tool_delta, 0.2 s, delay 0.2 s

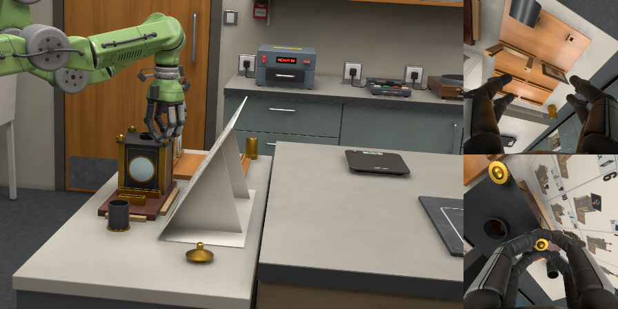R -151 371 1584, -1 100 0, 84 0 -54, 0, tips 19 -3 146, 18 6 146, -18 5 145, -18 -4 145. L -156 371 1927, 19 98 6, -30 0 96, 93, tips 18 54 147, 18 -54 146, -18 -54 147, -18 54 147. Base. Camera 543, 1 25 97, 100 -6 0

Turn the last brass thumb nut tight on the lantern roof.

R500500505t499520488i500470481m500472482r500528482 L500500500500500500501t500500500i500500500m500500500r500500500 B500500500
